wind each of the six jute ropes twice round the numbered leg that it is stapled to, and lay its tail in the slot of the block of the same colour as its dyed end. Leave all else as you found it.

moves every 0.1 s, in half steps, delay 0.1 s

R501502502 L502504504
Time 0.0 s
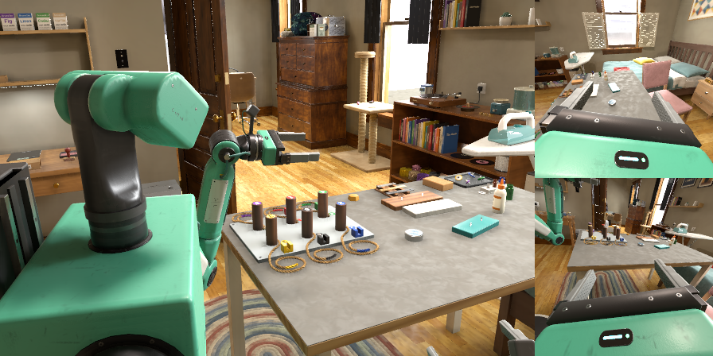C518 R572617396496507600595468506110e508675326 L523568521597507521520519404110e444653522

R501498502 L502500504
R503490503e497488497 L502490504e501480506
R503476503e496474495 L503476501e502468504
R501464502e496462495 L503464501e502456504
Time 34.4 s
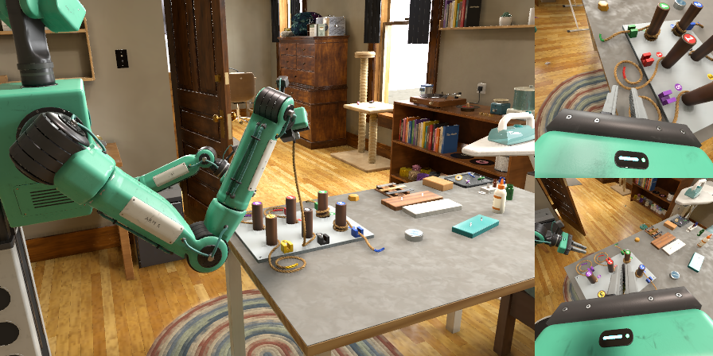C518 R515567546527551581596479482006e457619489 L483635628577564494491500400022e356635627

hold
hold
hold
hold
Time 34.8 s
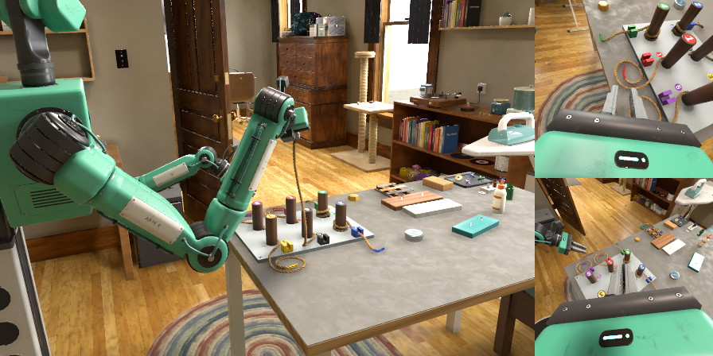C518 R515567546527551581596479482006e457619489 L483635628577564494491500400022e356635627

hold
hold
hold
hold
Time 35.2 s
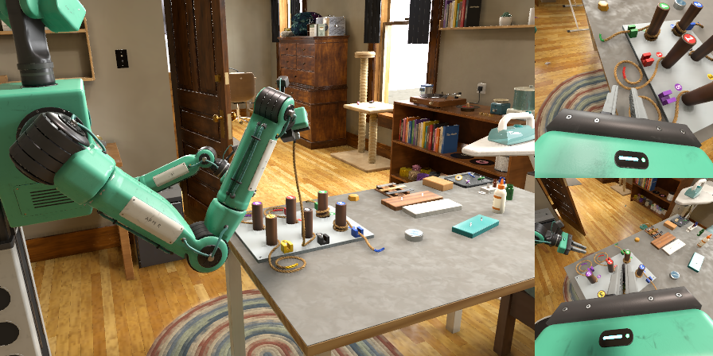C518 R515567546527551581596479482006e457619489 L483635628577564494491500400022e356635627

R474504526
R447506558
R444508583e468510538
R460510594
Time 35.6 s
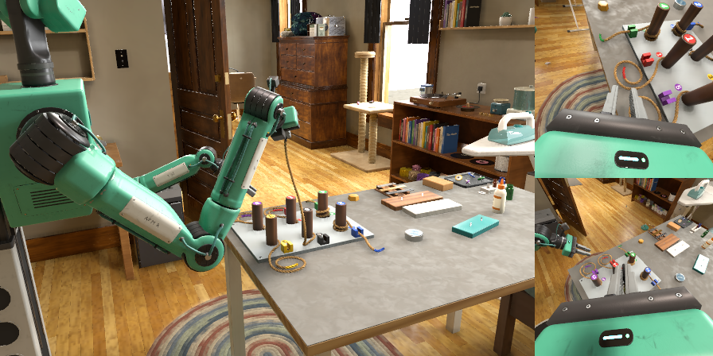C518 R507567555527551581596478482006e454621493 L483635628577564494491500400022e356635627

R486518598
R509526601500500500500
R535532596
R557534582
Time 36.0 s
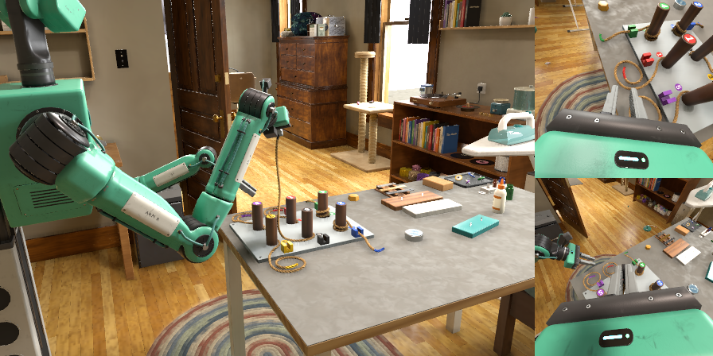C518 R505571576527552581596479482006e450620501 L483635628577564494491500400022e356635627

R578536564
R593536545e528472503
R604536518e537472490
R608536493
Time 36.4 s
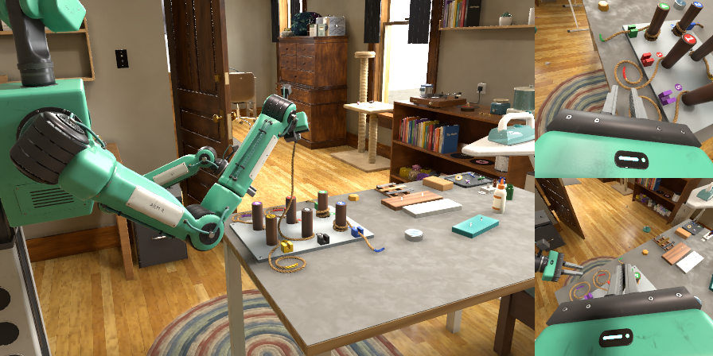C518 R522578589526552581596479482006e453614506 L483635628577564494491500400022e356635627

R603538466
R594538444 L506504499500498500500
R575538422 L523516497500494500500
R556536408500502500500 L543528494500488500500
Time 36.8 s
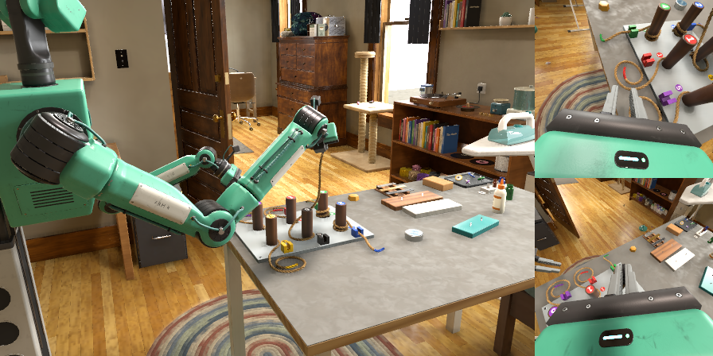C518 R542586581527552581596479482006e461609501 L484636628577564495493500400022e356635626

R535536400499506503500 L560538492502484499500
R512534397500508504500 L565542489502482499500
R486532397498508505500e476552439 L561542491500484500500
R465532404498508505500 L554540494500488500500
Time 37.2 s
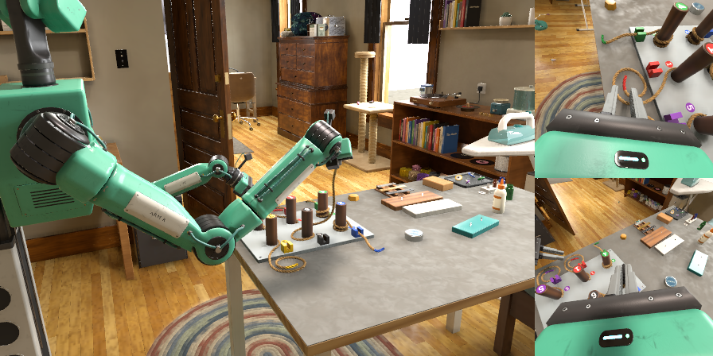C518 R546592560530552580595480477006e461615490 L497643627577563503504500400022e365638619

R440532421500506504500 L542534497500492500500
R422532440500506504500 L530528500
R407530466499508507500 L522522501
R401528493499508507500 L514518503
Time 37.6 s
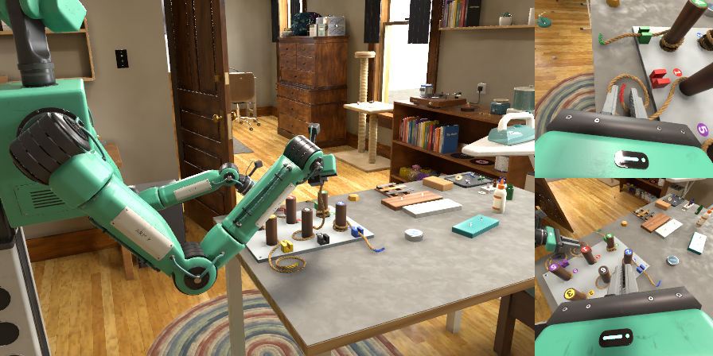C518 R532598544533554578594483472006e451628479 L505649626577563507509500400022e373638613

R403530522498506505500 L509512500
R411530545500506504500 L504506500500500500478
R425528569500508504500e432524529
R441528584500508504500
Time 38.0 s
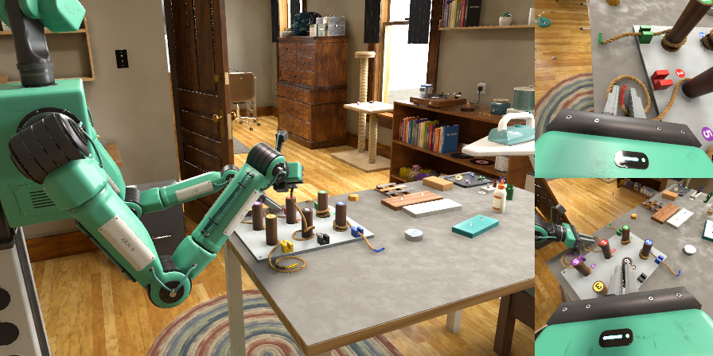C518 R511604550535556575593486467006e435637481 L506651626577563507509500400008e374638613

R463528596500508504500
R485530602500508504500e480494544
R513528601500508504500e510484533
R540528594500508504500e529476531
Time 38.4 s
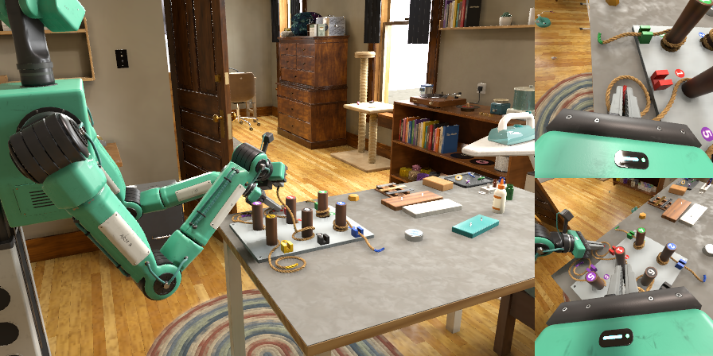C518 R505609571538557573591488461006e427638491 L506651626577563506509500400006e374638613

R565528579500508504500e537470536
R582528563500508504500e542464536 L503502501
R598528536500508504500e546464526 L504478500
R607528510500508504500e551464513 L504450498502504499500
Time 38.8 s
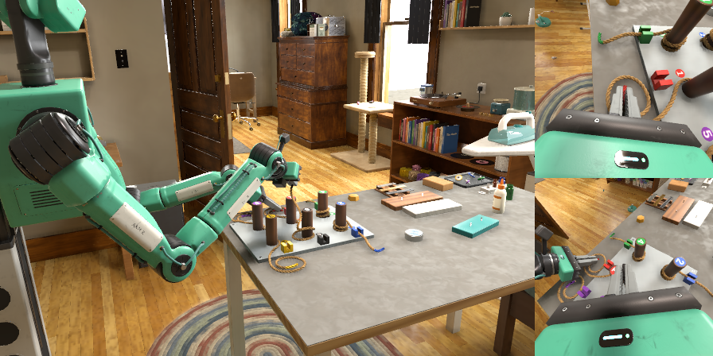C518 R519615587540559570590492456006e435631498 L506650626577564507509500400006e374638613

R606528478500508504500e546472500 L503424497502510499500
R599526453502508504500e534482492 L502410495500514500500
R582528428502510504500e522498475 L502402490499516498500
R565528409499510503500e515510459 L501400487499516498500
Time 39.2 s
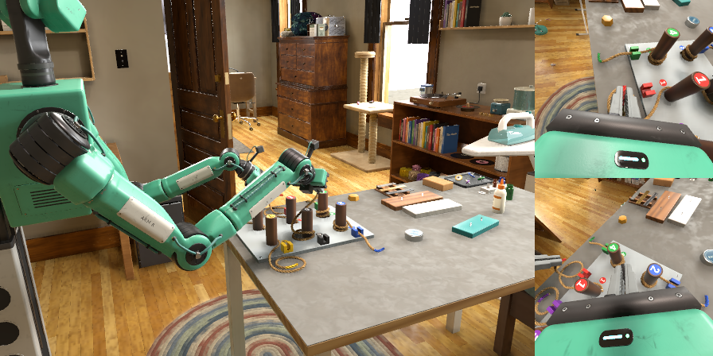C518 R539620582542560568587495451006e445624500 L506633626578563501501501400006e377635618

R543530397500508504500e503522446 L499400483499516498500
R526532393500508504500e491530443 L496402480499516498500e524476525
R512534392500510504500e479536441 L492404477499516498500
R504536394500510504500e475536441 L493404473499516498500
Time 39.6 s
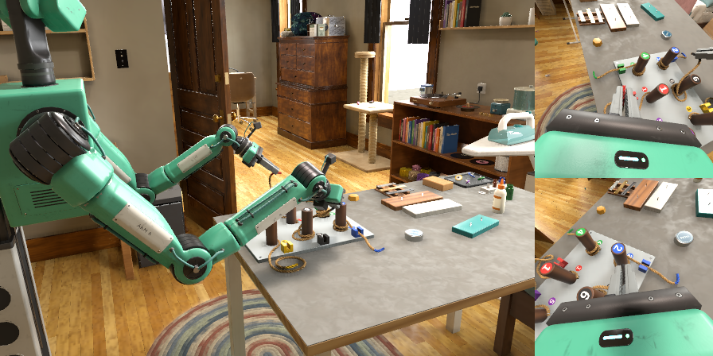C518 R547626560545562565584497446006e447627490 L504611622579561492489501401006e383629624

R505536395500508504500 L491404469499516498500
R511540399500508504500 L487406464499516498500
R518548416500506504500 L485408461501516497500
R521558438499504503500 L484410459501516497500e536468513
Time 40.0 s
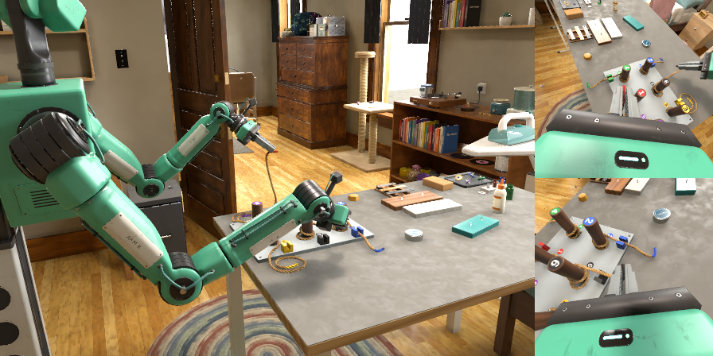C518 R548633538547563562580499440006e443634478 L501590615578560483478501402006e390622629

R515566465 L482414458499516498500e538470508
R507570486500502500500 L480418454499516498500e539468505
R503564497 L482430458499514498500
R502554499 L488446466499512498500
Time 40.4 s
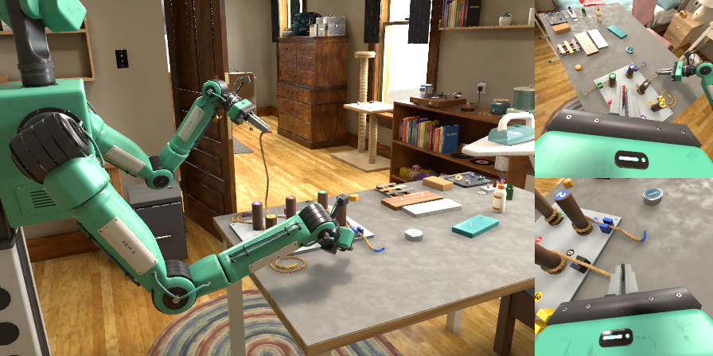C518 R550646532547563561579500439006e440636473 L496571606577559474467502406006e398615631

R504532498 L494472481
hold
R502504499 L504502498
hold
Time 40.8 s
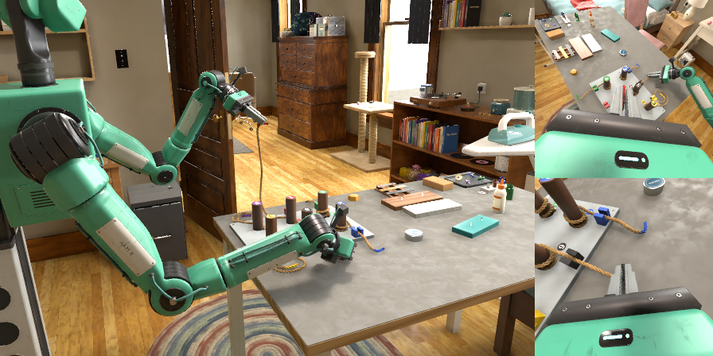C518 R550651531547563561579500439006e439637473 L494566603576558471463502407006e402611632

hold
hold
hold
hold
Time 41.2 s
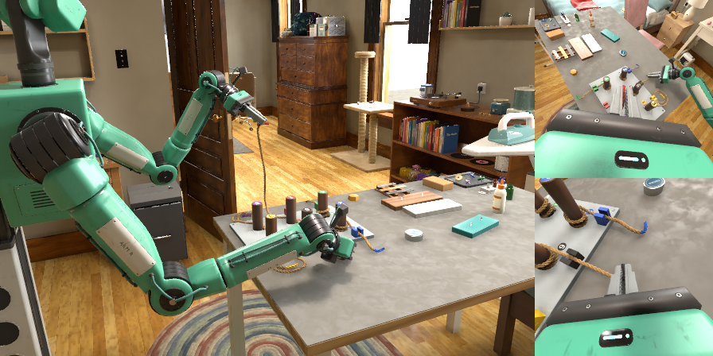C518 R550651531547563561579500439006e439637473 L494565603576558471463502407006e402611632

hold
hold
hold
hold
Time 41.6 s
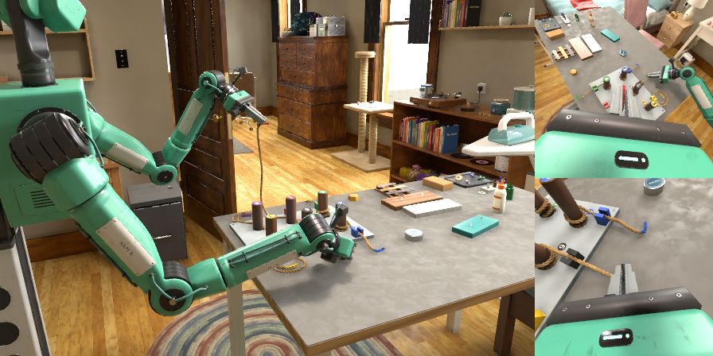C518 R550651531547563561579500439006e439637473 L494565603576558471463502407006e402611632

hold
hold
hold
hold
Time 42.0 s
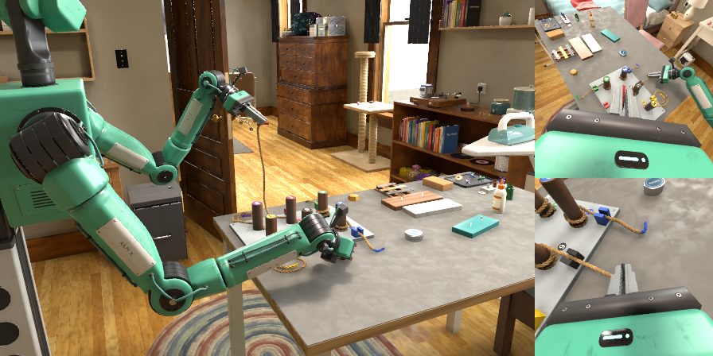C518 R550651531547563561579500439006e439637473 L494565603576558471463502407006e402611632

hold
hold
hold
R502504499500500500516 L500504459
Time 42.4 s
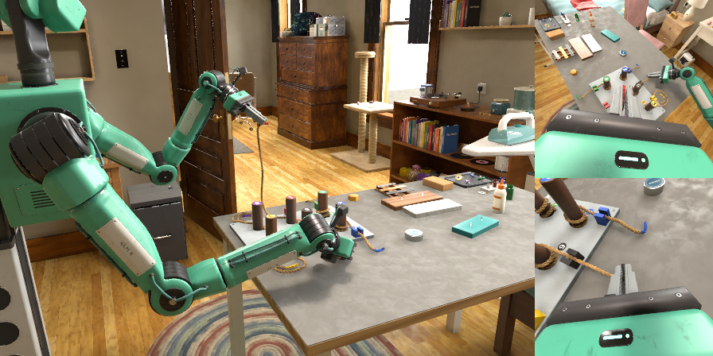C518 R550651531547563561579500439006e439637473 L494565603576558471463502407006e402611632

L499504418
L515506398e536506452
L535510400499502503500e543502444
L559520414e544498446
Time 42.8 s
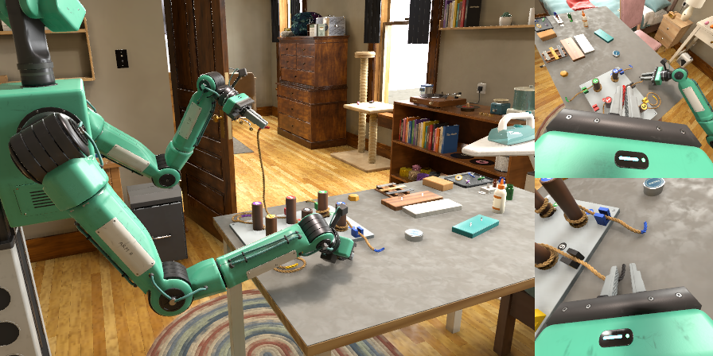C518 R550651531548563561579499439022e438637473 L495566586576558471463502407006e406612626

R503500501 L576526430
R501478497 L590534452
R494452492 L599536477
R474440481e488508483 L603538506
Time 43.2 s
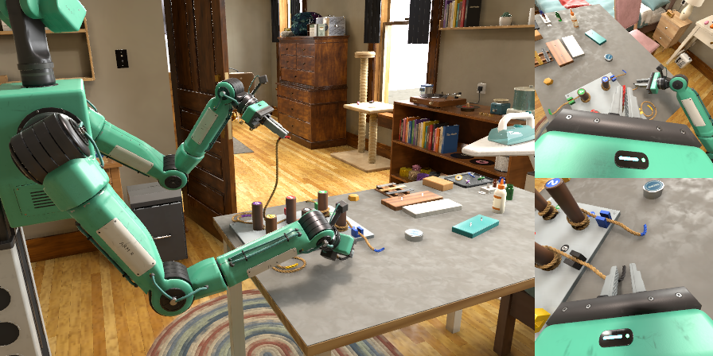C518 R549648531548563561579499439022e439637473 L512571572575559470462501407006e415610616

R454442474499502503500e473516477 L598536530
R432462468499504503500e450526476 L587538554499498498500
R416484467499504503500e429534476 L572538576
R409500465499506503500e417534475 L552538595
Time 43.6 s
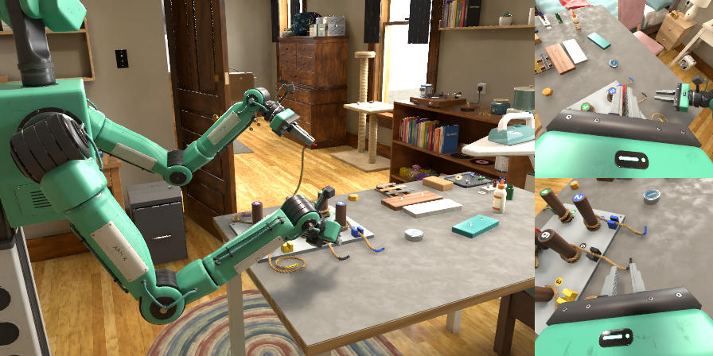C518 R537637525548564560578500437022e434640470 L531578579575559470462501407006e420606613

R409504465499506503500e415530474 L530538605
R407506466497504503500e412526473 L504536609
R409506465497504503500e413522475 L481536602
R409506465499506503500e407518481 L456534595500496500500
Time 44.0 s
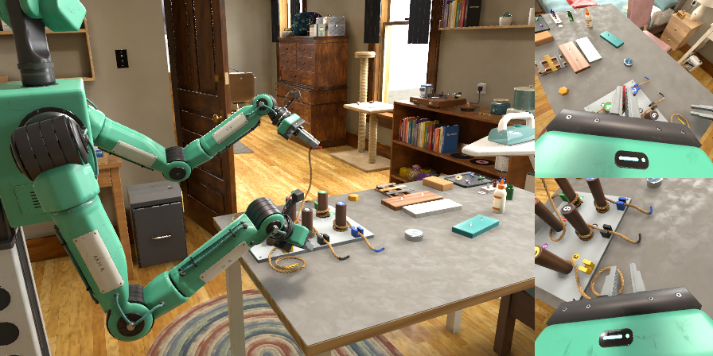C518 R517636518550566557575500434022e417646465 L536585600575558470463501407006e418604620

R412506468499504503500e401514512 L437534582501496502500
R427504473499504503500e413508520 L422532562501496502500
R446504480 L411532541
R471506489 L404530511501498502500e412552523
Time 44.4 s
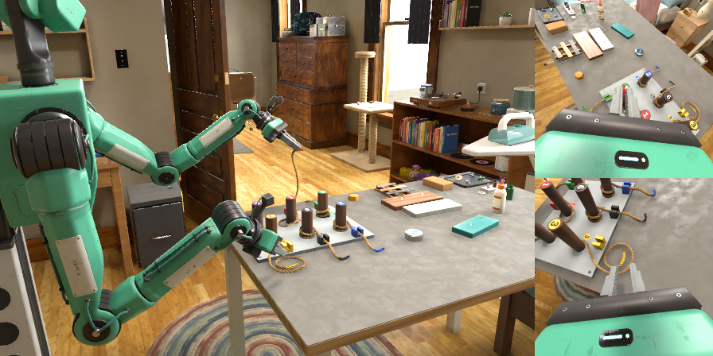C518 R500636511551567554573500432022e398649465 L521592616576559473465501406006e405611629

L405528487501498502500e414552509
L412530457501498502500e423548498
L424530435499498503500e435544487
L443530414499498503500e456542473
